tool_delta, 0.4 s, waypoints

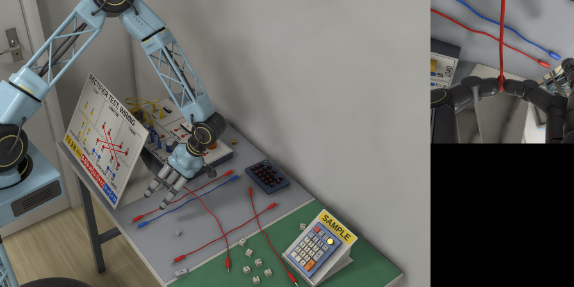R -136 1264 1270, -45 89 10, -42 -11 -90, 4, tips 0 -16 158, 30 94 177, 0 11 160, -30 94 176. Base. Camera 1358, 0 65 76, 100 -1 0

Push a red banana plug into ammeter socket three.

R494517459500506480496t500513491i500500500m500479486r500500500 B500500500
